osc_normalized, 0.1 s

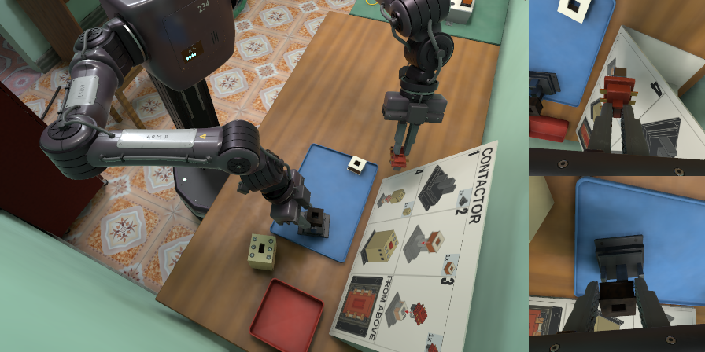R 631 -128 80, 35 26 -90, -58 81 0, 37. L 704 106 176, 29 -37 -88, 80 60 1, 9. Base. Camera 803 -362 775, -40 30 -87, 70 71 -8

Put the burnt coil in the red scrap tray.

[0.047, -0.109, 0.007, 0.000, 0.001, -0.085, 1.00, 0.000, 0.000, 0.000, 0.000, 0.000, 0.000, 1.00, 0.000, 0.000, 0.000]
